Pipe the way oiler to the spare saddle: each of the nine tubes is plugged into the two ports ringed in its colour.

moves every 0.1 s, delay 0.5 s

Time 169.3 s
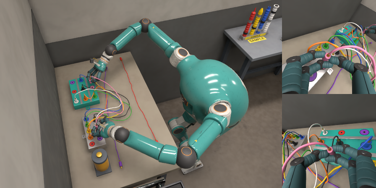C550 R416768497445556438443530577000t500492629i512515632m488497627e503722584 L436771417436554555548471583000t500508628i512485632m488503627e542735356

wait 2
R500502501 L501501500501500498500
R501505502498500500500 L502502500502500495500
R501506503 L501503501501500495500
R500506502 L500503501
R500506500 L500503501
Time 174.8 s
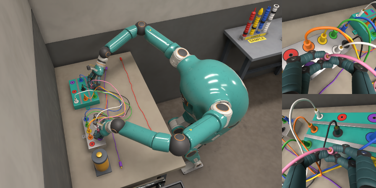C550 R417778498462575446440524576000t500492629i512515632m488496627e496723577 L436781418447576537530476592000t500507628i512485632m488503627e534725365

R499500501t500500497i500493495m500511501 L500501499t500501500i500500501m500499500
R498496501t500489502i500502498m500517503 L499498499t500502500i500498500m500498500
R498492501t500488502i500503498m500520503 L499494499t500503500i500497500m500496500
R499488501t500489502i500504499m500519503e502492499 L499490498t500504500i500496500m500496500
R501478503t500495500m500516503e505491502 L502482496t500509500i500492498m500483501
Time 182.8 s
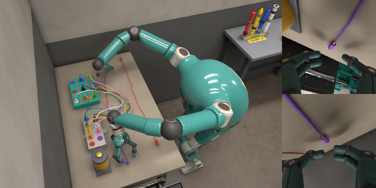C550 R433782553506568573407476530020t500481629i512518630m488518630e485718555 L479783376529575440572525565049t500541641i512474631m488477631e527718380

Lt500491494m500498501
Lt500496499i500498502
hold
R500502500 L500501500t500496498i500502499m500502499
R500509500 L500509500t500489494i500509496m500509496
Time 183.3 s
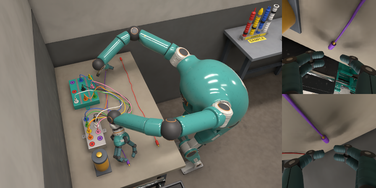C550 R433782553506568573408476530020t500481629i512518630m488518630e485718555 L479783376529575440572525565032t500531636i512482629m488484629e527717380

R500516500 L500518500t500498500i500499500m500499500
R500517500 L500519500
R500514500 L500516501
R501511500 L500511501i500498501m500498501
R500507500 L500507500
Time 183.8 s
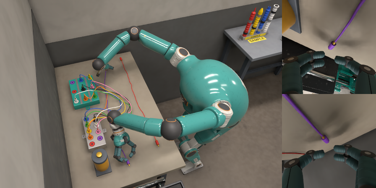C550 R433782553506568573408476530020t500481629i512518630m488518630e485718555 L479783376529575440572525565022t500521629i512483630m488483630e527717380

R500503500 L500503500
hold
hold
R500501500t500504500i500496500m500495500 Lt500495500i500505500m500505500
R500500499 L499501501
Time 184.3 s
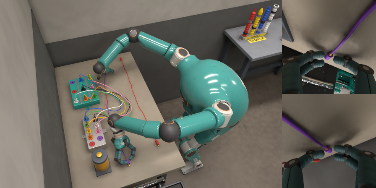C550 R434790553506568573408476530020t500481629i512518630m488518630e483722555 L479791376529575440572525565020t500519629i512482630m488482630e525722380

Ri500496500m500495500 Li500505500m500505500
R499500500t500503500i500496500m500495500 L500502500t500497501i500505500m500505500
Ri500496500m500495500 Lt500502501i500505500m500499500
R500501501t500503500i500496500m500495500 L500503500t500502500i500501500m500501500
Rt500498500i500501500m500495500 Lt500498498i500502499m500502499
R500501500i500501500m500495500 Lt500496498i500502499m500504499
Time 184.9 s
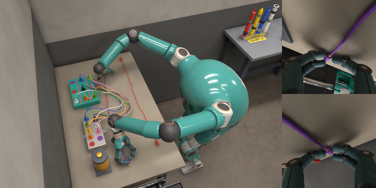C550 R434790552506569573407476530013t500485629i512515630m488514630e483722555 L479792376529575440572524565012t500515629i512486630m488486630e525722380

Rt500504498i500497498m500498498 L500502500
Rt500514492i500489495m500492494 Lm500503499
Rt500520486i500483490m500487490 Lt500498499
Rt500516489i500484491m500490493
Rt500515489i500481489m500494496
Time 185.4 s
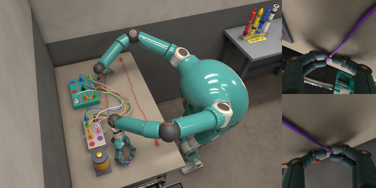C550 R434790553505568573408476530008t500486629i512513630m488507631e483722555 L478792376528575440572525565010t500515629i512488630m488487630e525722380

Rt500512492i500484491m500497498
L501501500
Rt500513492i500482491m500495498 L501500500
Rt500515491i500481490m500494497 Lm500501500
Rt500517489i500479489m500492496 L500500500t500497499i500503499m500502500
